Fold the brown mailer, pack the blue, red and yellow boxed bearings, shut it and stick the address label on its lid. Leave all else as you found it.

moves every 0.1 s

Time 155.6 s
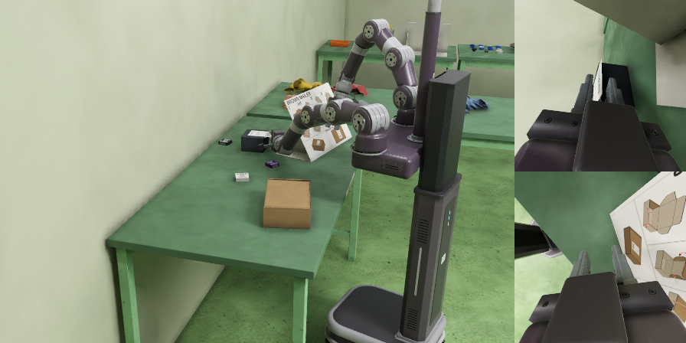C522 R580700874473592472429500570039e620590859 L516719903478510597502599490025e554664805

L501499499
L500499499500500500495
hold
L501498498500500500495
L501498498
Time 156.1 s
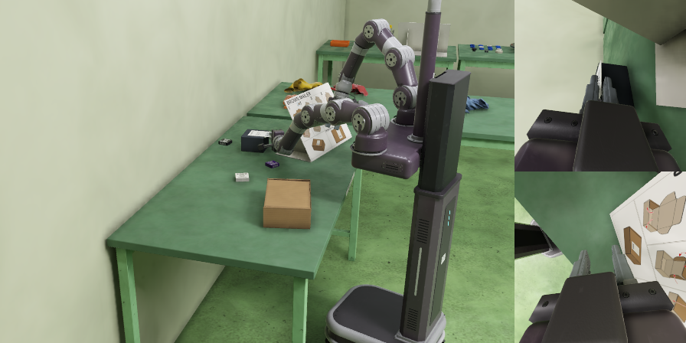C522 R580700874473592472429500570039e620590859 L516719903478511597502599490010e555664805

L500498499500500500497
L500499499
L500499498500500500497
L501499498
hold
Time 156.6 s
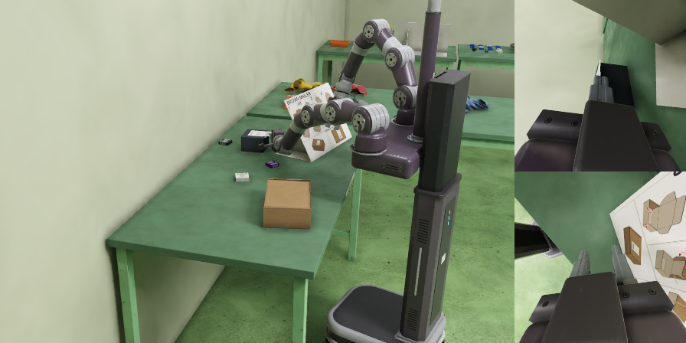C522 R580700874473592472429500570039e620590859 L516719903478511597502599489000e554664805

L501498498501500500500
L502494498502500501500
L503488497504500501500
L504482496
L503475493
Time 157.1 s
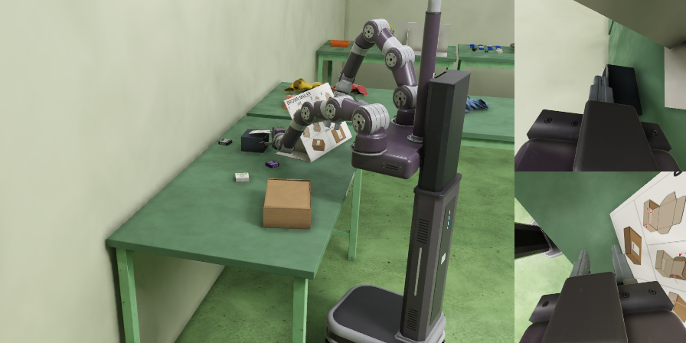C522 R581700874473592472429500570039e620590859 L517714902478507597502600493000e555661805

L500470484
L497468476
L497478482
hold
L500498499
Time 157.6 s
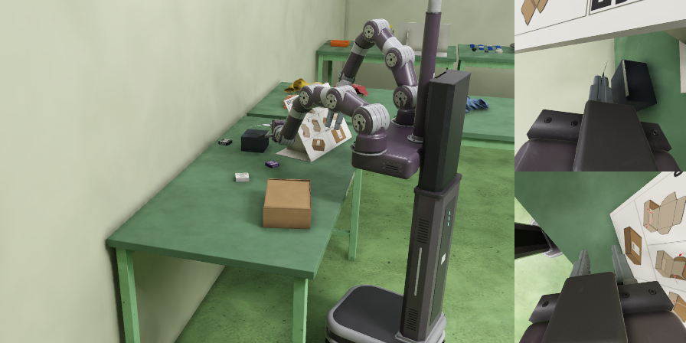C522 R580699874473592472429500570039e620590859 L516704895478507597502600493000e552645804

hold
L500497496
L496488482
L493478468
L492473462
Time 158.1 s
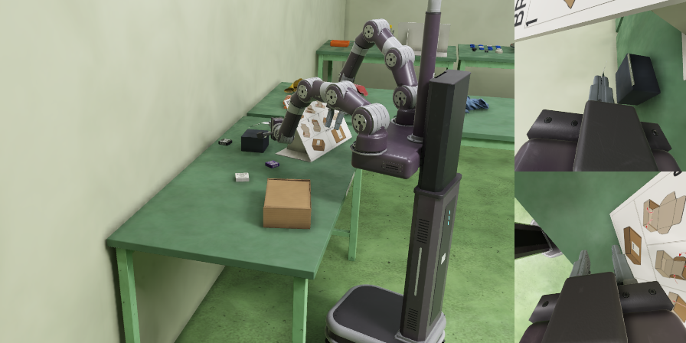C522 R580700874473592472429500570039e620590859 L514698886478507597502600493000e550638801

L493473461
L498472463
Re499501499 L504470465e495463483
L514469469
L523469474
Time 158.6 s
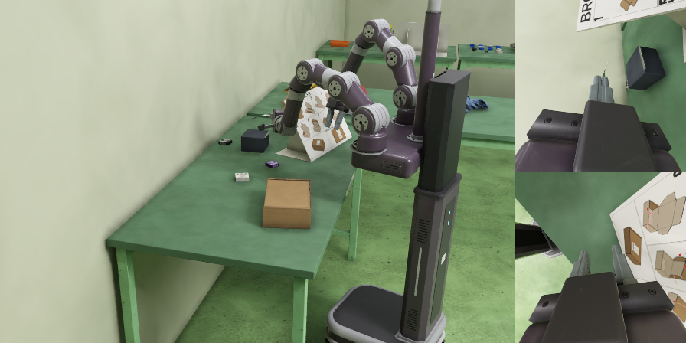C522 R580700874473592472429500570039e620590858 L517683868478507597502600493000e548617791

L530471480
L535472484
L536473485
L534475487
L522484492
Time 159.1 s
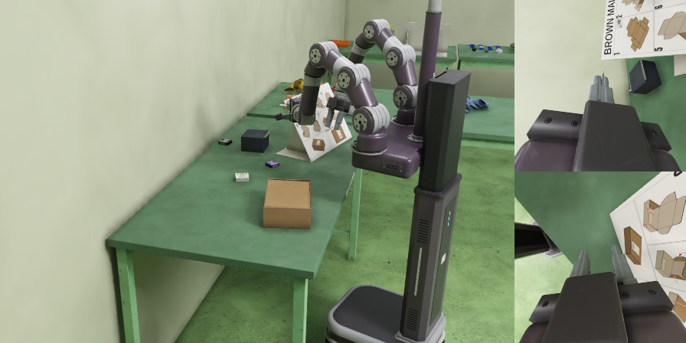C522 R581699874473592472429500570039e620590859 L534669860478507597502600493000e559601787

hold
hold
hold
hold
B495503507
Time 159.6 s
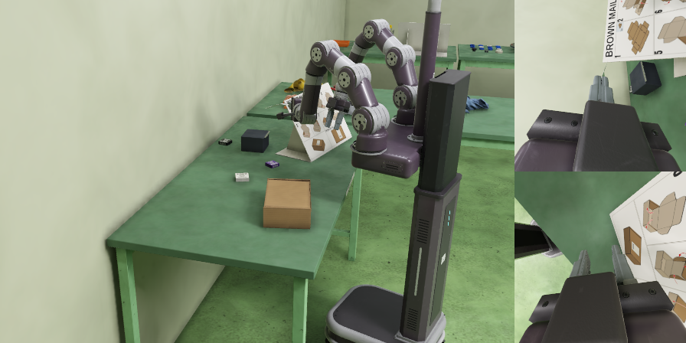C522 R580700874473592472428500570039e620590859 L535669860478507597502600493000e560599786

B486509519
L502498496 B476515533
B468520545
B460524556
B453527564
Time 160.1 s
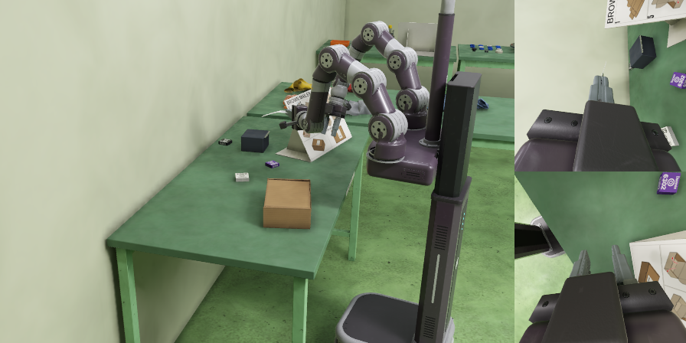C522 R573700846478592468418500558039e616590840 L531669825463507593503600494000e566599761

B448530570
B446531574
B445531576
B447530574
B450529569
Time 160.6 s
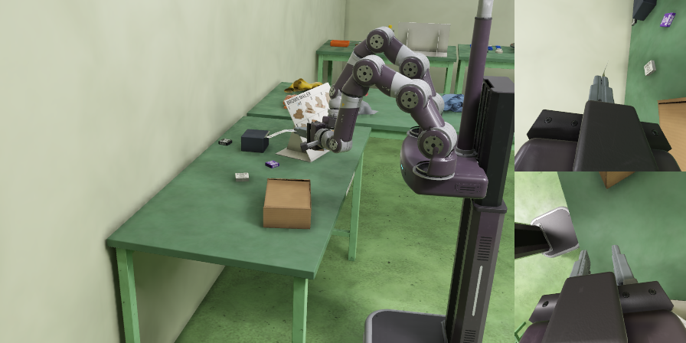C522 R572699797487592463406500533039e614590804 L537668765439507579504600495000e588599714

B455526562
B462522553
B470518542
B479513529
B489507516
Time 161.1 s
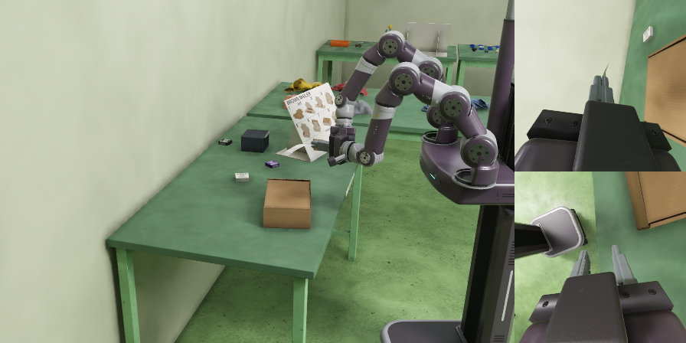C522 R578699769493592462402500517039e618590780 L548668732427507568505600496000e609599686

hold
hold
hold
hold
hold
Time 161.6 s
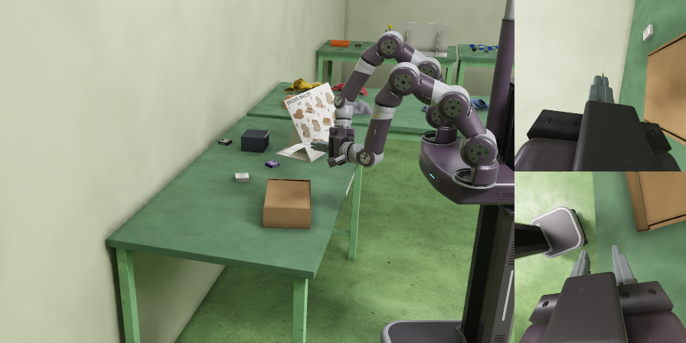C522 R577700769494592461401500517039e618590779 L547669732427507568505600495000e610599685

R484489490500506501495 L500520503499507500500
R465480481499512501500 L497542509498514499500
R457477477499513500500 L494551509497516498500
R456476477499513500495 L496551508497516498500
R457478477498514501500 L498550508497516498500
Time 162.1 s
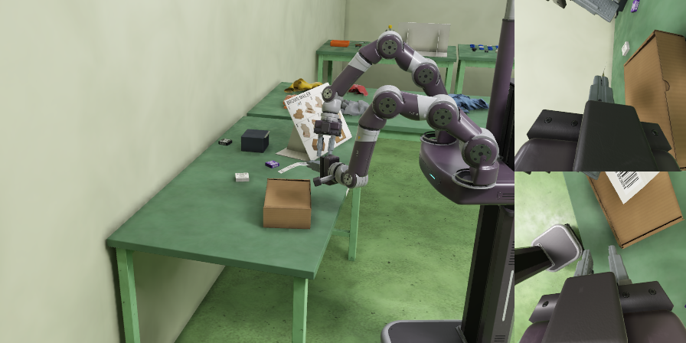C522 R560691760487592463406500535029e616589773 L546688736444511582506599491000e599617683

R457483477498514502495 L499546508497515498500
R456490477499514502500 L500529505498510499500
R454497476499514501495
R454504476498514501500 L501501499
R455509476498514502495
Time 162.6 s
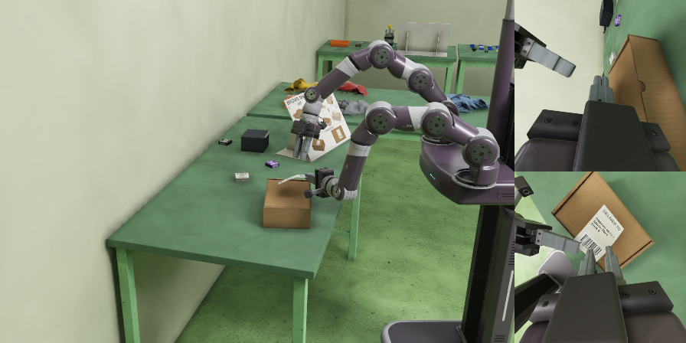C522 R534688747475591466420501560014e607596765 L545702739456514589506599487000e594629682

R455512476499514502500
R458512478499513502496
R474507486499509502500
R492502495500504502497
hold
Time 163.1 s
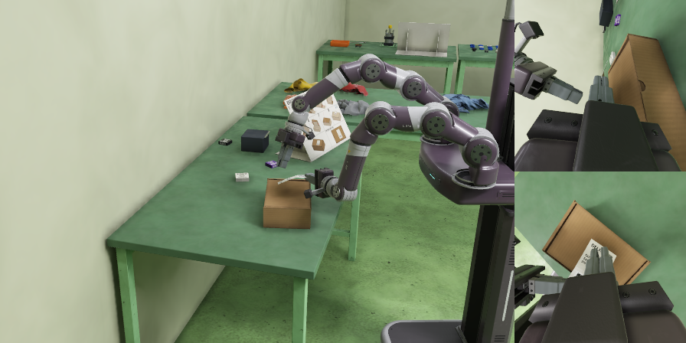C522 R519692739469590470430500571005e598607760 L545702739456514589506599487000e594629682

R502498500500500501497
hold
hold
L500499500
R501499501
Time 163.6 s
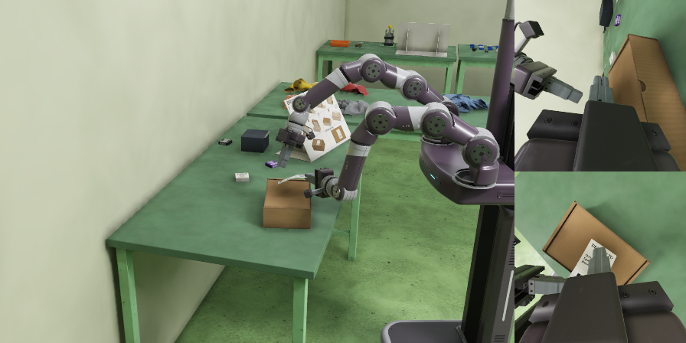C522 R519692739468590470430499571000e598607760 L545702739456514589506599487000e594629682

hold
hold
hold
R499515500 L499514500500501500500
R497533500500501500500 L498528500
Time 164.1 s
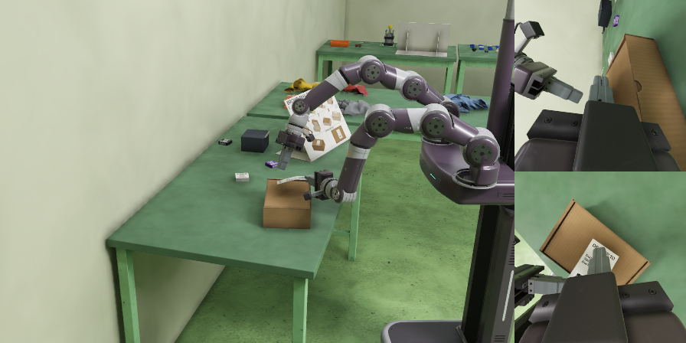C522 R519694740468590470430499571000e597609760 L545704739457514589506599487000e593631682

R497544500 L498529500
R500543500 L499521500
R503532500 L502511500
R503519500 L503503499500500500500
R502512500
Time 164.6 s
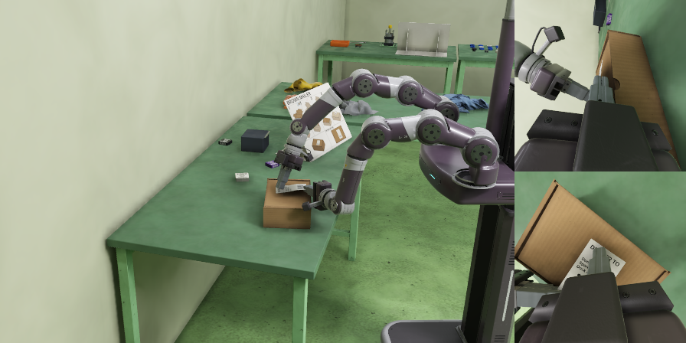C522 R518714740468590470430500572000e592621760 L544714739457514589506599488000e591641682

R501509500
L500499500
L501499500500500500514
L501498500
L500497499
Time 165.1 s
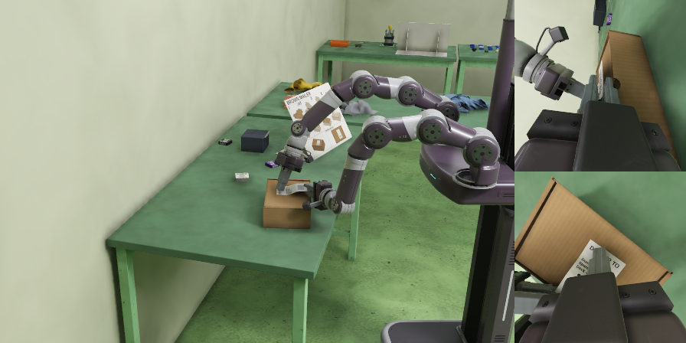C522 R518715740468590470430499572000e592622760 L544713739457514589506599487014e591641682

R501503500 L502498495
R501502500 L506499489
R502497500 L510498481
R506491500 L513494474
R519490498 L516482468
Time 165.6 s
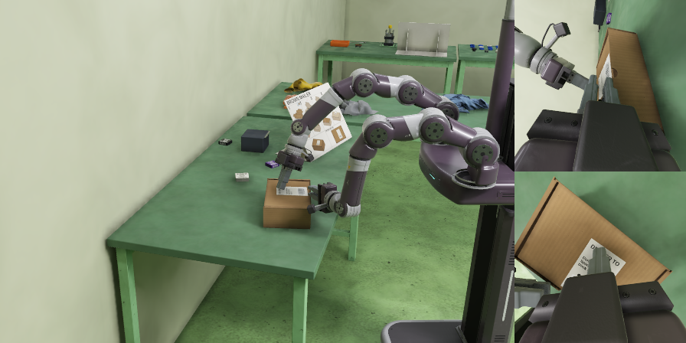C522 R520713740468590470430500572000e593620760 L548711729457514589506599487014e591638676

R530495497 L519472464
R524502498 L519468463
R512507500 L517472466
R504509500500500499500 L510483480
R501506500 L504494494
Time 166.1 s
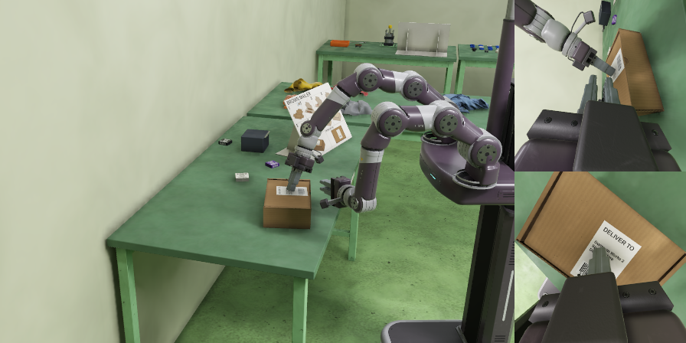C522 R528715739468590470431500572000e596616759 L556699714457514589506599487014e595624662

R500503501
R501502501
R502496501
R506490500
R518489499
R529495498 L502498500
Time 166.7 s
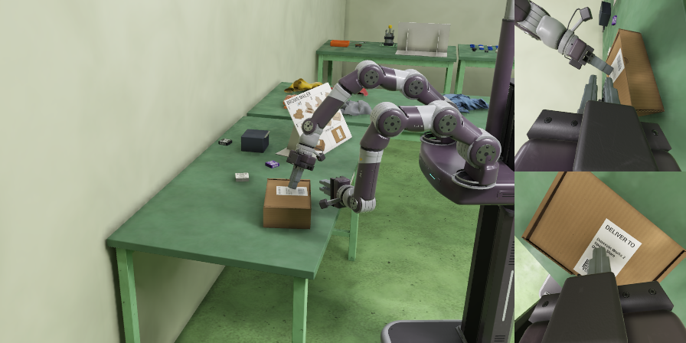C522 R531713739468590470431500572000e598612759 L556699714457514589506599488014e595624662

R524503499
R512508500
R503509500
R501506500
R502503500
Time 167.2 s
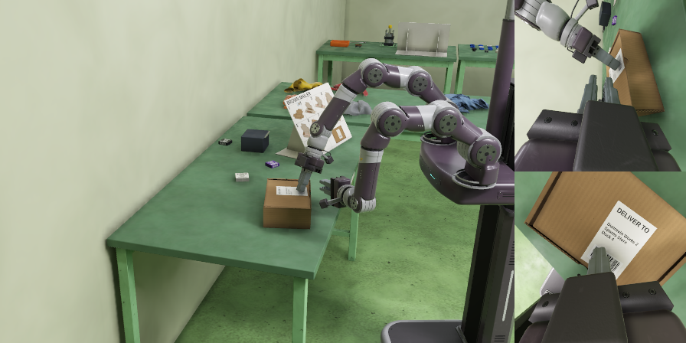C522 R537715738468590469430500572000e600611759 L556699714457514589506599488014e595624662

hold
hold
hold
R502484501500500499530
R503466502
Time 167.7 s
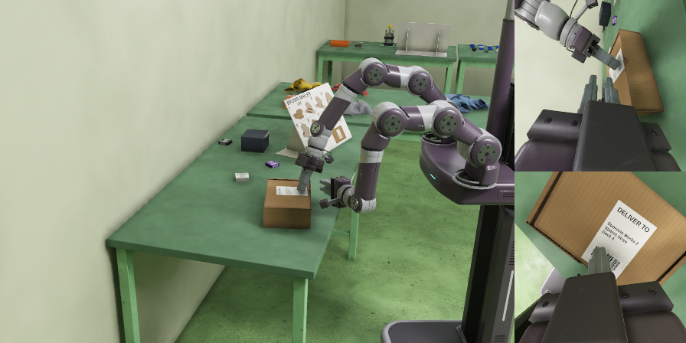C522 R537713738469590469430500572002e601609759 L556699714457514589506599488014e595624662

R505456504
R509456507
R511457509500500500500
R510461509
R507476506
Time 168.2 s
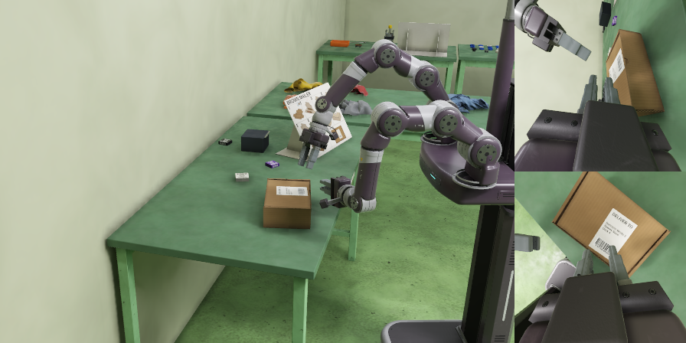C522 R541691742468590470431500572030e611594761 L556699714457514589506599488014e595624662

R503491503
hold
hold
hold
hold
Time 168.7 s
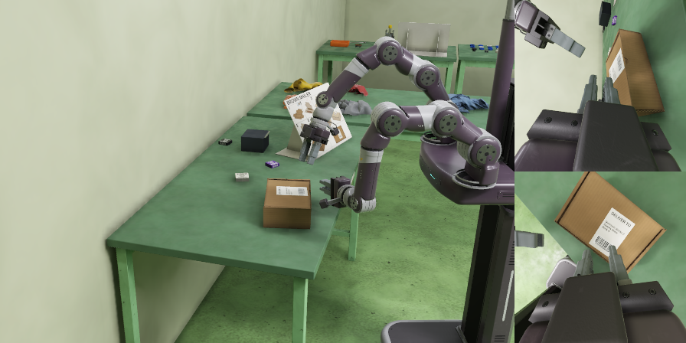C522 R542689743469590470431500572030e612592762 L556699714457514589506599488014e595624662

R502498500
R502498500
hold
hold
hold
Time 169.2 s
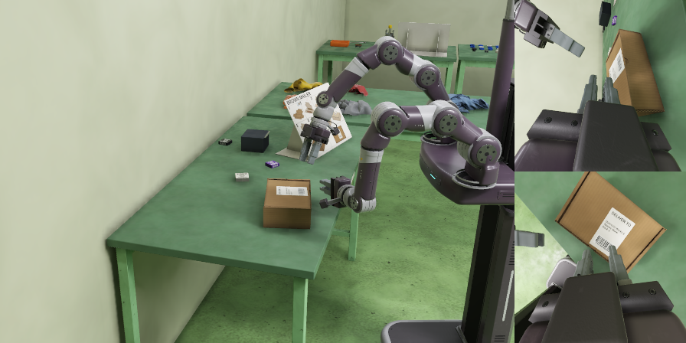C522 R542689743469590470431500572030e612592762 L556699714457514589506599488014e595624662

hold
hold
hold
hold
hold
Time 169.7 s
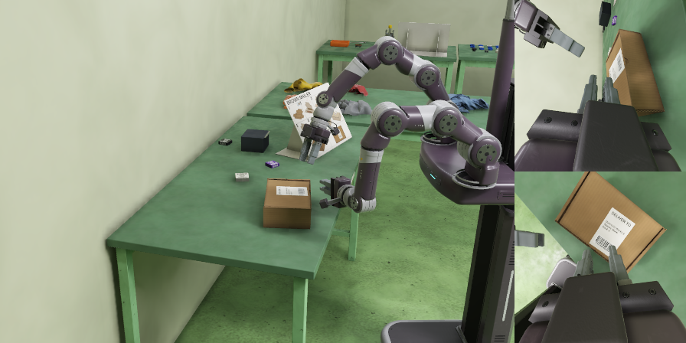C522 R542689743469590470431500572030e612592762 L556699714457514589506599488014e595624662

done
